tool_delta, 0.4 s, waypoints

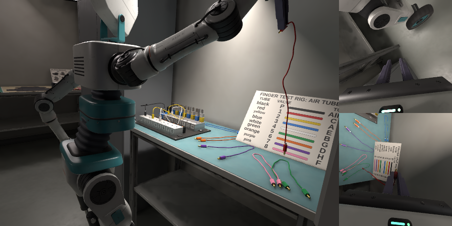R 408 -182 788, 45 76 46, 59 -64 49, 12. L -468 694 1182, 51 85 13, -84 52 -16, 30. Base. Camera 1207, 1 21 98, 100 -5 0

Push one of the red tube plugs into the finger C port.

R500500500500500500488 B500500500
